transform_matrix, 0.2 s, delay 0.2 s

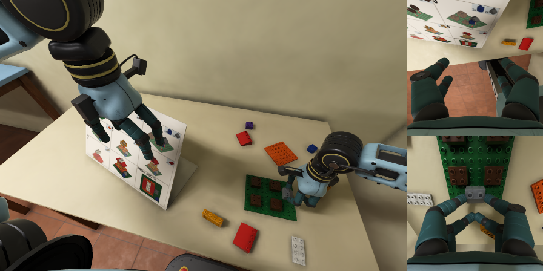R 395 -210 57, 0 -1 -100, 100 3 0, 25, tips 19 -20 130, 19 21 131, -19 5 126, -19 -5 126. L 302 210 311, 0 0 -100, -17 -99 0, 89, tips 19 53 131, 19 -52 131, -19 -52 131, -19 52 131. Base. Head 14 49. Camera 129 19 563, 64 16 -75, 24 -97 0
right matrix: -0.026 1.000 -0.003 0.395 1.000 0.026 -0.006 -0.210 -0.006 -0.004 -1.000 0.057; gripper: 0.025; thumb: 0.019 -0.020 0.130; index: 0.019 0.021 0.131; middle: -0.019 0.005 0.126; ring: -0.019 -0.005 0.126
left matrix: 0.986 -0.166 0.003 0.302 -0.166 -0.986 -0.002 0.210 0.003 0.002 -1.000 0.311; gripper: 0.089; thumb: 0.019 0.053 0.131; index: 0.019 -0.052 0.131; middle: -0.019 -0.052 0.131; ring: -0.019 0.052 0.131
base: 0.000 0.000 0.000
head: 0.243 0.847

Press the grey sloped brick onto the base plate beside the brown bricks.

right matrix: -0.026 0.999 0.022 0.396 1.000 0.026 0.011 -0.212 0.010 0.022 -1.000 0.038; gripper: 0.010; thumb: 0.019 0.006 0.118; index: 0.019 -0.021 0.106; middle: -0.019 -0.018 0.110; ring: -0.019 0.018 0.110
left matrix: 0.986 -0.166 0.003 0.302 -0.166 -0.986 -0.003 0.210 0.003 0.002 -1.000 0.311; thumb: 0.019 0.052 0.131; index: 0.019 -0.053 0.131; middle: -0.019 -0.053 0.131; ring: -0.019 0.053 0.131
